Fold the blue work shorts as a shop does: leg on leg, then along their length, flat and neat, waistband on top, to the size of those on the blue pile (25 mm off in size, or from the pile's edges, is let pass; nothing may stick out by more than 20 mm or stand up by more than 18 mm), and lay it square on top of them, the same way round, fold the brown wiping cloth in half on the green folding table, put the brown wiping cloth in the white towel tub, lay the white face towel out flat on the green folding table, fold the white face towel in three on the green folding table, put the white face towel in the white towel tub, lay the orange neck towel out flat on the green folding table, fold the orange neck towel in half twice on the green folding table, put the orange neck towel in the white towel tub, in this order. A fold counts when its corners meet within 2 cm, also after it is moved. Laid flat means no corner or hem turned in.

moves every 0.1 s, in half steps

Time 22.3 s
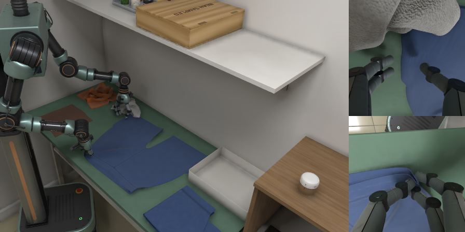C535 R398800586498595531430476568000t500505642i512521645m488496644e327717549 L433799674493598482580494440045t500531645i512470647m488470646e362717670

L502502496510500498500
L504502494512500496500
L502506496512500496500
L502508496514498496500
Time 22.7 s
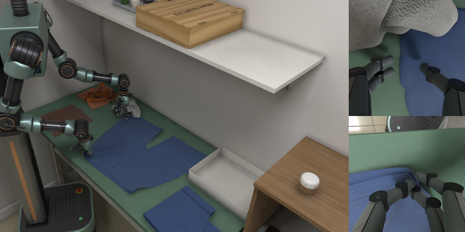C535 R398800585498595531430476568000t500505642i512521645m488496644e327717549 L434800674495599491580498439045t500531645i512470647m488470646e362717667

L500510498514498496500
L498512498510500496500
L498512498506500496500
L498510500504500498500
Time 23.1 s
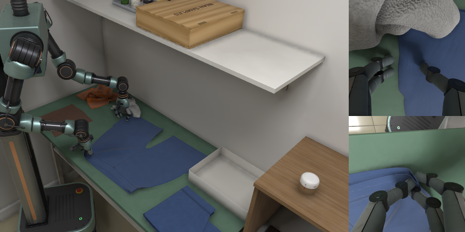C535 R398800585498595531430476568000t500505642i512521645m488496644e327717549 L434803673498600497580500440045t500531645i512470647m488470646e361717664

L498508500
hold
L498500500
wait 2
L498500500t500496500i500505500m500504500
L498502500m500505500
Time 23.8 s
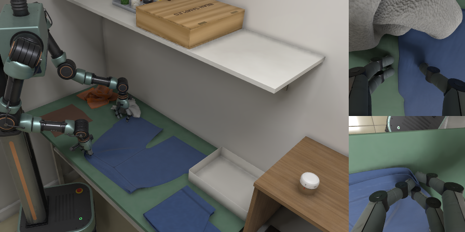C535 R398800585498595531430476568000t500505642i512521645m488496644e327717549 L434804673498600498580501440042t500530645i512470647m488472646e361717664

Lt500495500i500506500
Lt500495500m500505500
Lt500495500i500506499m500505500
L500502498t500495500
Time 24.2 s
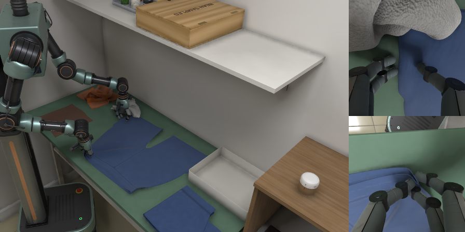C535 R398800585498595531430476568000t500505642i512521645m488496644e327717549 L434804673498600498580500440033t500526646i512474647m488477646e362717664

Lt500495500i500506500m500505500
Lt500495500i500505500m500505500
Lt500495500i500504500
Lt500494500i500505500m500505500
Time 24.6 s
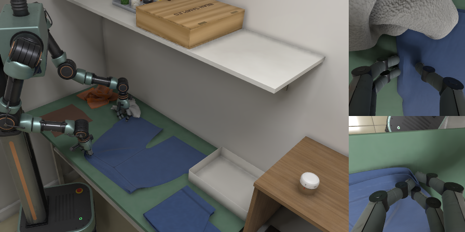C535 R398800585498595531430476568000t500505642i512521645m488496644e327717549 L435804673498600498580500440025t500523646i512480647m488482646e362717664

Lt500499499i500505500m500505500
Li500505500m500505500
Lt500500499i500505500m500505500
Li500505500m500505500
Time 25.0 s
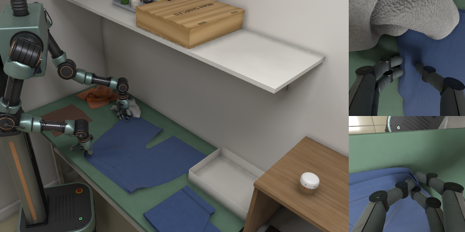C535 R398800585498595531430476568000t500505642i512521645m488496644e327717549 L434804673498600498580500440022t500524645i512484647m488486647e362717664

Lt500499500i500505500m500505500
Lt500499500i500506500m500506500
Lt500499500i500506500m500506500
Li500506500m500506500
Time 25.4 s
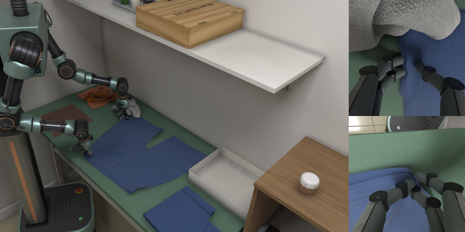C535 R398800585498595531430476568000t500505642i512521645m488496644e327717549 L434804673498600498580501440018t500525646i512488648m488492647e362717664

Li500507499m500507499
Li500508499m500507499
Li500508499m500507499
Li500507499
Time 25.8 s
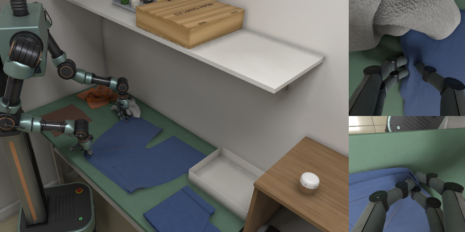C535 R398800586498595531430476568000t500505642i512521645m488496644e327717549 L434804673498600498580501440014t500525646i512493647m488496647e362717664

Li500507499
Lt500492497i500506497m500506497
Lt500479492i500513493m500514492
Lt500469486i500520488m500521487
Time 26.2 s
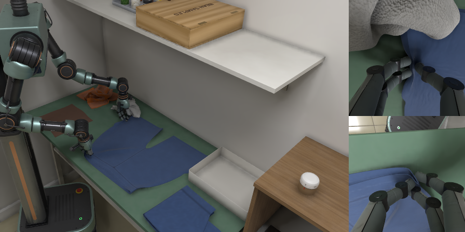C535 R398800585498595531430476568000t500505642i512521645m488496644e327717549 L434804673498600498580500440000t500518644i512502644m488504644e362717664

Lt500469485i500519489m500520488
Li500517490
Li500517490
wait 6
R498496500 L498494500498500500500
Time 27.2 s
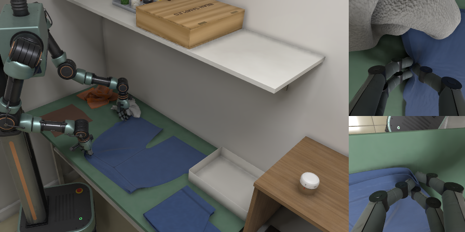C535 R398800585498595531430476568000t500505642i512521645m488496644e327717549 L434804673498600498580500440000t500517643i512503644m488504644e362717664

R500490500502500502500 L500488500496502502500
R500486502504500506500 L502478500492502504500
R500482502506500508500 L506468498488502504500
R500480500506498508500 L510462496486502504500
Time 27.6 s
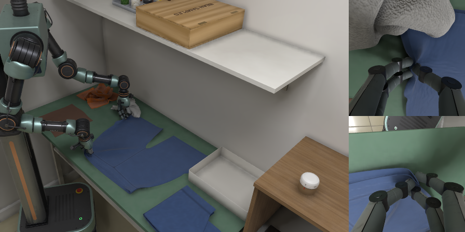C535 R398797586494594534432472567000t500505642i512521645m488496644e328718547 L435800673496600492579499439000t500517643i512503644m488504644e362717666

R502478500508498510500 L512456494484502504500
R502480502508498510500 L512456492486502504500i500517490m500519489
R502480500506498508500 L512458492490502504500
R502480500506500508500 L514460490494500504500t500474487
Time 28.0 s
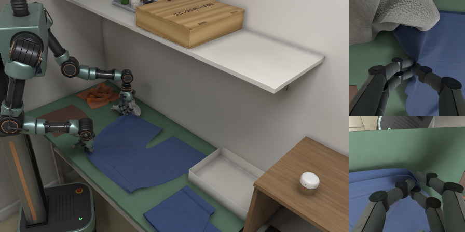C535 R399793586487592538433464565000t500505642i512521645m488496644e332719544 L438791671492598482578495438000t500517643i512503644m488505644e366715668

R502482498506500508500 L516460486496500502500m500518488
R504484498508498508500 L518458484496502502500
R506482498508498508500 L518458484494502502500
R506482498506498508500 L520460482494502502500t500474486
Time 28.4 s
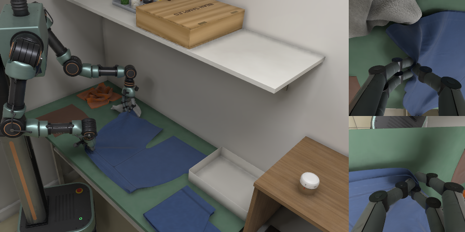C535 R400789586482589543435456562000t500505642i512521645m488496644e336719540 L442783668491597479578494438000t500516644i512503644m488504644e369713667

R504482498506498508500 L522462482496502504500
R506484498506498508500 L520466482496500504500
R506484498506498508500 L522466484496500502500
R504484496506498508500 L522466482
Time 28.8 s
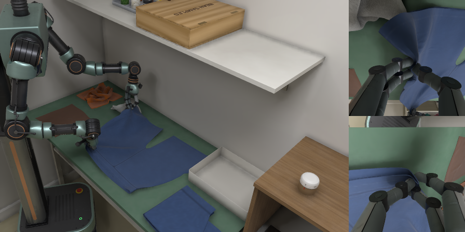C535 R402786585476585546437450559000t500505642i512521645m488496644e341720537 L447775664488596476578494437000t500516644i512503644m488504644e375710666

R504484496506498506500 L522468480
R506484498506498506500 L522468480500500502500
R506486498504498508500 L522468480
R506486498504498508500 L526470478
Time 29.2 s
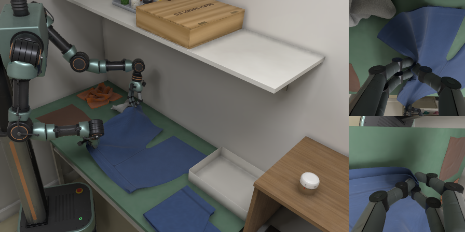C535 R403783585470582549439444556000t500505642i512521645m488496644e345720534 L452769659487596476578495437000t500516644i512503644m488504644e381705665

R506484496506498506500 L528472479500500502500
R508484496506498506500 L528472479
R508486496504498508500 L526472476
R506488498504498506500 L524474478500500500500
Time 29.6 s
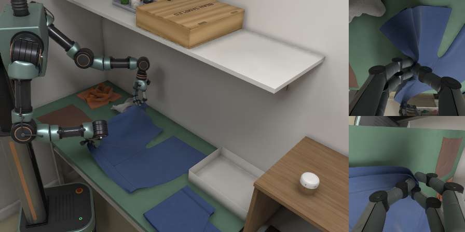C535 R405780584465578551442439553000t500505642i512521645m488496644e350720532 L459763654486596476578496437000t500516644i512503644m488504644e388699663

R504488498504498504500t500510494i500492498m500491496 L522478482
R502490498502500504500t500513492i500490496m500489494 L518484486
R502492500502500504500t500515490i500487496m500486493 L510488490
Rt500518487i500485494m500484491
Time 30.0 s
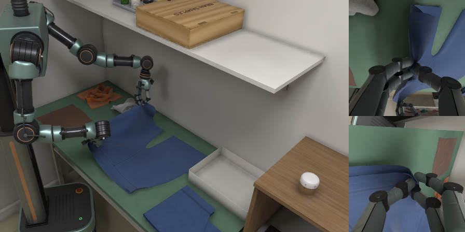C535 R406778584463576553443436552000t500506642i512520645m488496644e353720531 L463760651486596476577496437000t500516644i512503644m488504644e392693663

Rt500520485i500483493m500482489 L498496500500500500500
Rt500521484i500482493m500482488
hold
hold
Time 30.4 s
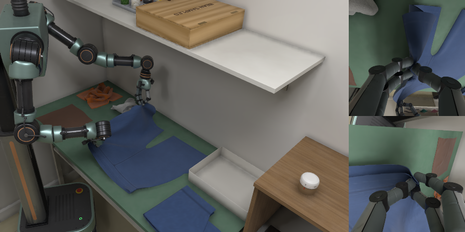C535 R407778584462576553443436552000t500506641i512520645m488495644e353720531 L464760651485596477577496437000t500516644i512503644m488504644e393693663

hold
hold
hold
R496498502
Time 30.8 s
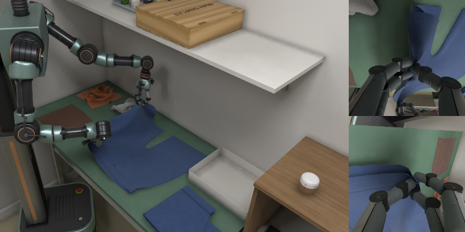C535 R407778584462576553443436552000t500506641i512520645m488495644e353720531 L464760651485596477577496437000t500516644i512503644m488504644e393693663

hold
hold
hold
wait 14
B502497500
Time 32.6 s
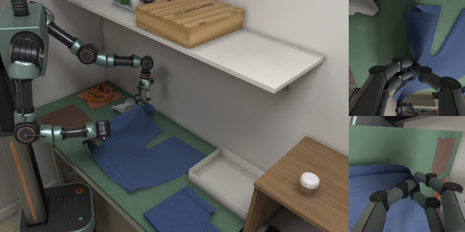C535 R406778584462576553443436552000t500506641i512520645m488495643e353720531 L464760651485596477577496437000t500516644i512503644m488504644e393693663

B507489498
B513477497
L504498494 B520466495
B525457494
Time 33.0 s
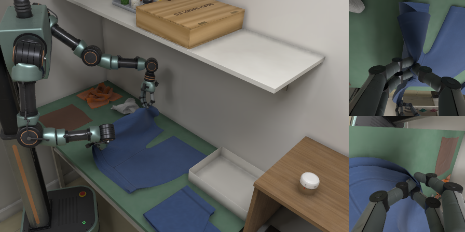C535 R412778577463576553444436552000t500507641i512520645m488495643e359720524 L470760644486596476577496436000t500516644i512503644m488504644e401692656

B529450493
L502500494 B531447492
B532446492
B531447492
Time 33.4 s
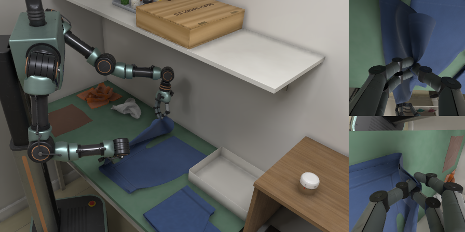C535 R434778552464576554445436553000t500507641i512520645m488495643e376720504 L493760617485596477575496434000t500516644i512503644m488504644e420692635

B528452493
B525458494
B520465495
B514474496
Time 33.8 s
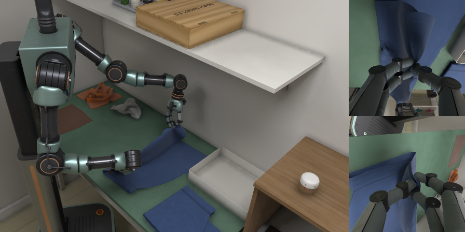C535 R447778536465576555446435554000t500507641i512520645m488495643e389720488 L508760600484596478574497433000t500516644i512503644m488504644e436693617

B508486498
R494496506
hold
hold
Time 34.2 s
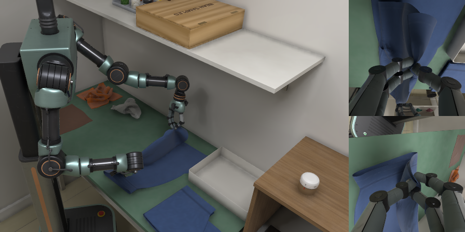C535 R448778535465576555446436555000t500507641i512520645m488495643e392720485 L509760598484596477574496433000t500516644i512503644m488504644e439693614

hold
hold
hold
hold
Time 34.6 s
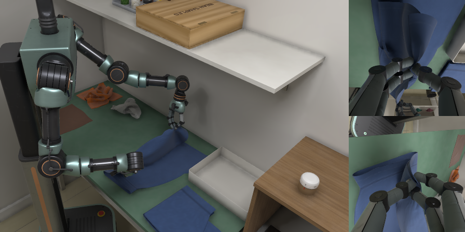C535 R449778534465576555446436554000t500507641i512520645m488495643e392720485 L509760598484596477574496433000t500516644i512503644m488504644e439692614

hold
hold
hold
hold
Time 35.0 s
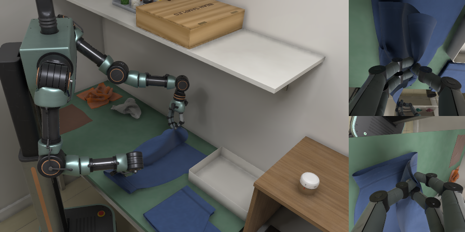C535 R448778534465576555446436555000t500507641i512520645m488495643e392720484 L509760598484596477574496433000t500516644i512503644m488504644e439693614

hold
hold
hold
hold
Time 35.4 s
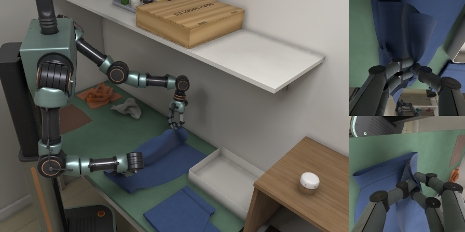C535 R449778534465576555446436555000t500507641i512520645m488495643e392720484 L509760598484596477574496433000t500516644i512503644m488504644e439693614

hold
hold
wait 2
R498498504 L494498506 B501499498
R496498510500498500500 L490496514500498500500 B501498495
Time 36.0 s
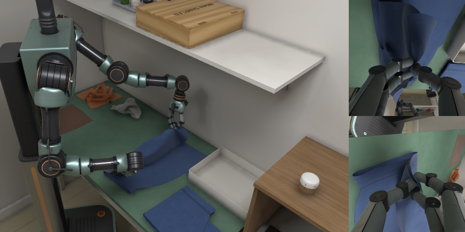C535 R449778534465576555446436555000t500507641i512520645m488495643e392720485 L509760598484596477574496433000t500516644i512503644m488504644e439693614

R496498516500496500500 L488498524500496500500 B502497492
R494498520500494500500 L483498530500494500500 B503496489
R494498524500494500500 L479498538500494500500 B504494486
R493498530500494500500 L477498544500494500500 B505493483
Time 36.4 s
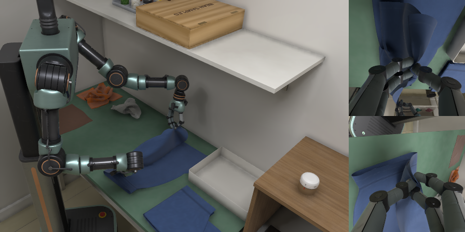C535 R448778535465576555446436554000t500507641i512520645m488495643e391722488 L509760598484596477574496433000t500516644i512503644m488504644e438698612

R493498532500492500500 L473498546500494500500 B505493482
R491498536500492500500 L469498553500492500500 B506492479
R489498538500492500500 L469498555500492500500 B506491478
R489498538500490500500 L469496557500490500500 B506491478
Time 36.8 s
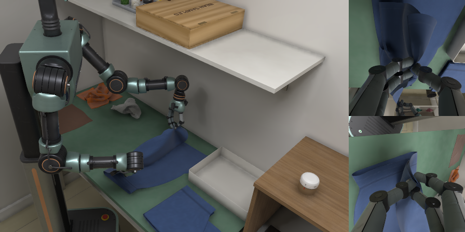C535 R449778535465576555447435555000t500507641i512520645m488495643e390723493 L509760598484596477574496433000t500516644i512503644m488504644e438705611

R491498538500490498500 L469498555500490500500 B506491478
R489498538500492500500 L471498553500492500500 B506492479
R491498536500492500500 L471498551500494502500 B505492480
R493498530500492500500 L475498546500494500500 B505493482
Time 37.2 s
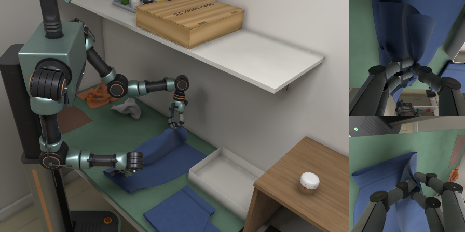C535 R449778535465576555446435554000t500507641i512520645m488495643e390724499 L509760598484596477574496433000t500516644i512503644m488504644e438710611

R491498528500494500500 L477498542500494500500 B504493484
R494498522500496500500 L481496532500494500500 B504495487
R494498516500496500500 L486498524 B503496490
R496498510 L490498518500498500500 B502497493
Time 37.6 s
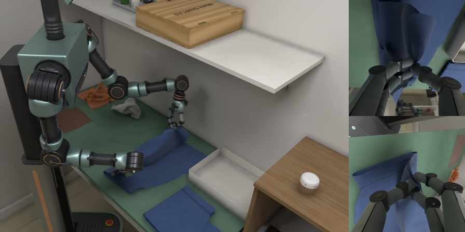C535 R449778534465576555447435554000t500507641i512520645m488495643e390723502 L509760598485596477574496433000t500516644i512503644m488504644e439713611

R498498506500498500500 L494498510 B501499496
hold
hold
hold
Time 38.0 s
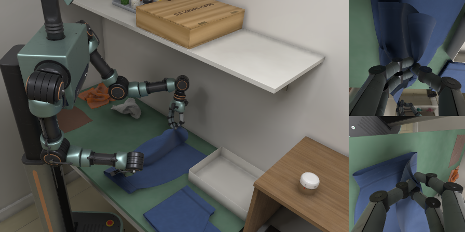C535 R449778534465576555446435554000t500507641i512520645m488495643e390723503 L509760598484596477574496432000t500516644i512503644m488504644e439713612

hold
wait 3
R498498500
hold
L500498498500500498500
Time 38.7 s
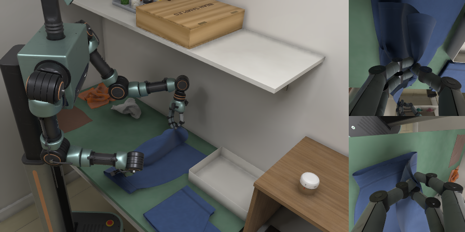C535 R449778534465576555446435554000t500507641i512520645m488495643e390723503 L509760598484596477574496432000t500516644i512503644m488504644e439713612

R500500498 L504498494500502496500
R502502496 L508498490502502492500
R504504494498498502500 L514500486502504488500
R504506494 L516502482504504486500
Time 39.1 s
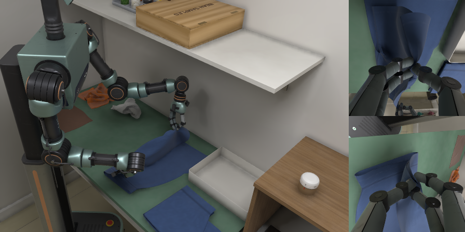C535 R449779534464576555447435555000t500507641i512520645m488495643e392723502 L512760596489597478572493431000t500516644i512503644m488504644e439713610

R506508496 L518504480504504484500
R508508496498500500500 L520506480504506484500
R508508494498500502500 L520508482504506484500
R508510494498498502500 L520510482502504482500
